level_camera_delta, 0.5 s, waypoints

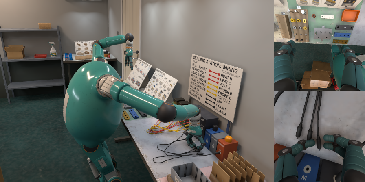R 357 730 1032, 11 98 -16, -55 20 81, 19, tips 0 -19 129, 12 17 131, -12 17 131. L -59 397 1692, 0 100 0, 31 0 -95, 126, tips 0 75 145, 12 -74 147, -12 -74 147. Base. Camera 733, 0 34 94, 100 -1 0

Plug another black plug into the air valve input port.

R500501500500500500487t500506500i500493500m500493500 L500500500 B500500500
